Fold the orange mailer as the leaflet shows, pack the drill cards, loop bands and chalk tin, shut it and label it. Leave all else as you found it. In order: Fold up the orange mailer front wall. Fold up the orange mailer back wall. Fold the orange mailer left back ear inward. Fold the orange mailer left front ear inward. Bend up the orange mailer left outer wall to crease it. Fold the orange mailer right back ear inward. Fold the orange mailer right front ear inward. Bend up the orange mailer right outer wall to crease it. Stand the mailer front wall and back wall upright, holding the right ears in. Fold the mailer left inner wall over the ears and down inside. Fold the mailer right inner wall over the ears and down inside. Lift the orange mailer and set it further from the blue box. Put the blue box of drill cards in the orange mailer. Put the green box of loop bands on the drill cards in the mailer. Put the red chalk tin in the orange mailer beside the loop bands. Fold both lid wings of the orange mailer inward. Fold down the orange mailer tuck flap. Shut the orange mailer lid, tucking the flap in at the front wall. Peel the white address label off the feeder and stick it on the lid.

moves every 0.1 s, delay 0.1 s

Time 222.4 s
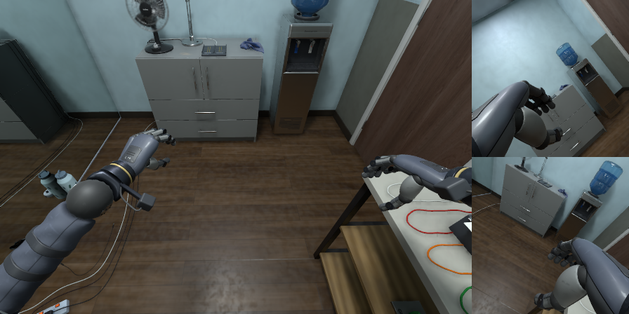C545 R580596315478596516493482598066t515506625i521586625m504587626r488588622l472590609e638555220 L454598349526570567476572435035t515478624i521428626m504428625r488428622l473426609e386612240 E510545

B512499421
B512499418
B512499416
B513499416
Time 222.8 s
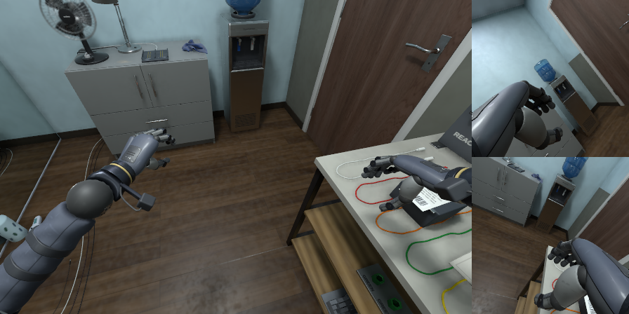C545 R580596314478596516493482598066t515506625i521586625m504587626r488588622l472590609e638555220 L454598349526570567476572435035t515478624i521428626m504428625r488428622l473426609e385612239 E510545

B513499415
B513499414
B513499413
B513499414
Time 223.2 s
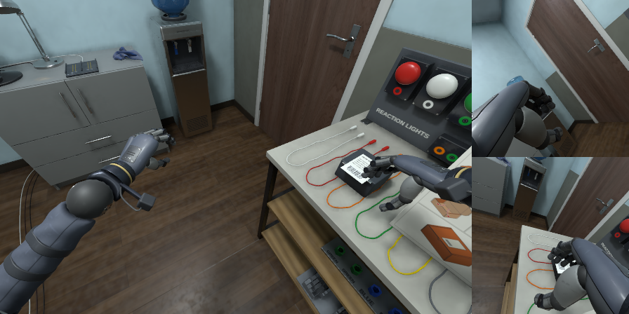C545 R580596314478596516493482598066t515506625i521586625m504587626r488588622l472590609e638555220 L454598349526570567476572435035t515478624i521428626m504428625r488428622l473426609e385611239 E510545

B512499415
B512499418
B512499420
B512499423
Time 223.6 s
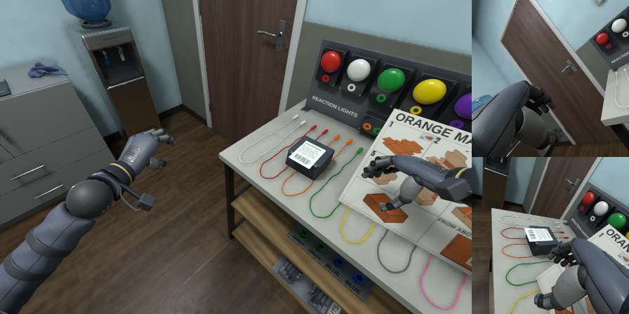C545 R580596314477596516493482598066t515506625i521586625m504587626r488588622l472590609e638555220 L454598349525570567476572435035t515478624i521428626m504428625r488428622l473426609e385612240 E510545

B511499426
B511499430
B510499434
B509499439
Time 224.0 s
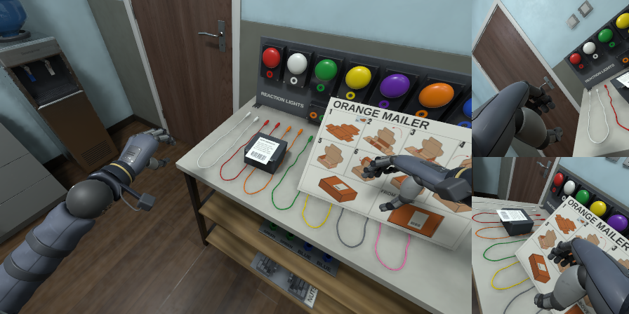C545 R579596314477596516493482598066t515506625i521586625m504587626r488588622l472590609e638555219 L454598349525570567476572435035t515478624i521428626m504428625r488428622l473426609e386612240 E510545

B508499444
B508499450
B507499455
B506499461
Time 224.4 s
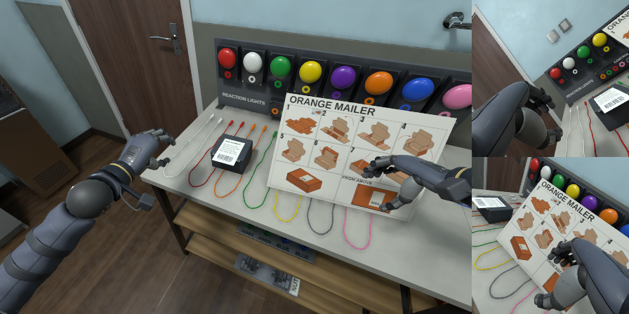C545 R579596314477596516493482598066t515506625i521586625m504587626r488588622l472590609e638555218 L454598349525570567476572435035t515478624i521428626m504428625r488428622l473426609e386612242 E510545

R499500500 L499500499 B505499467
B504499474
B503500480
L499500500 B502500486
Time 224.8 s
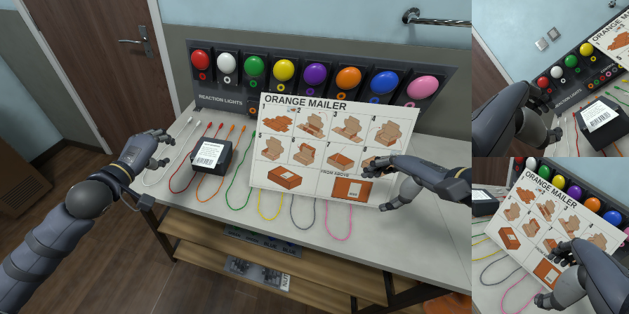C545 R579596314477596516493482598066t515506625i521586625m504587626r488588622l472590609e638555217 L453598349525570567476572435035t515478624i521428626m504428625r488428622l473426609e386611242 E510545

R499500501 B501500492
hold
hold
hold
L511516499502497499500
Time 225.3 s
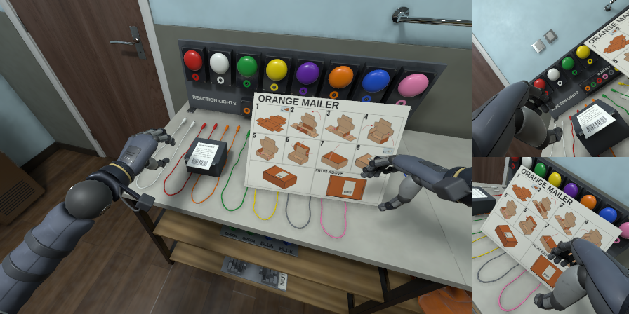C545 R579596315478596516493482598066t515506625i521586625m504587626r488588622l472590609e638555217 L453598349525570567476572435035t515478624i521428626m504428625r488428622l473426609e386611243 E510545

L522533498504495499500
L527538497505494499500
L526536497505494499500
L523532498505495499500
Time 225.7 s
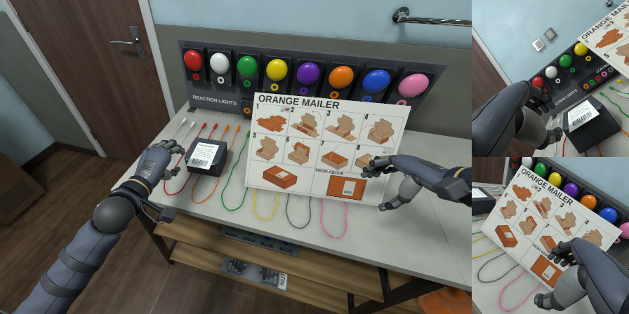C545 R579596315478596516493482598066t515506625i521586625m504587626r488588622l472590609e638555217 L460609348522566572481575437035t515478624i521428626m504428625r488428622l473426609e403624236 E510545

L518527499504496499500
L510516499
hold
L500501500
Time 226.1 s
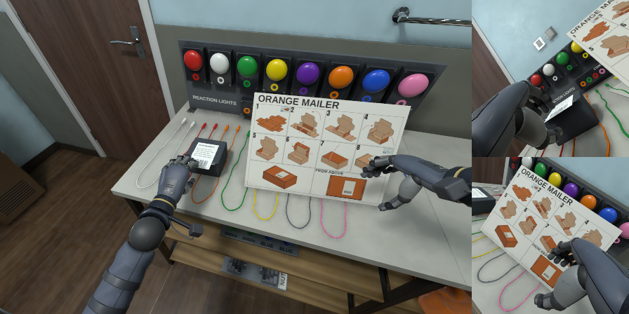C545 R579596315478596516493482598066t515506625i521586625m504587626r488588622l472590609e638555217 L468620348518561577485579440035t515478624i521428626m504428625r488428622l473426609e422631227 E510545

hold
hold
hold
L502498512500499500500
